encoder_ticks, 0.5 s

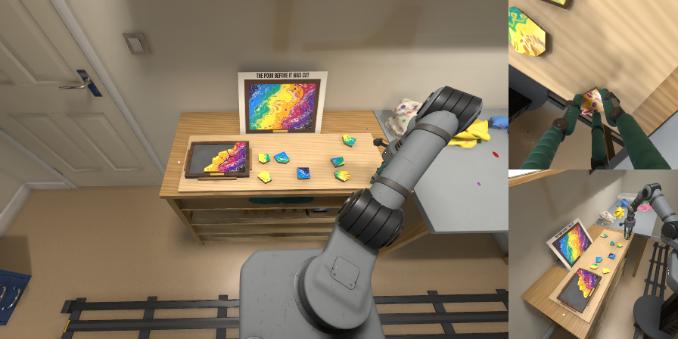R joints 35 8 55 88 -12 43 48, 492 -380 40, -1 0 -100, 98 -21 -1, 37. Torso joints 810. Base. Camera 12 167 813, 58 -2 -82, -3 -100 0
2447,2144,2677,3054,1917,2535,2590,37,810,0,0,2048

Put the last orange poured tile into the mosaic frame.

2433,2128,2595,3096,1906,2579,2540,31,810,0,0,2048
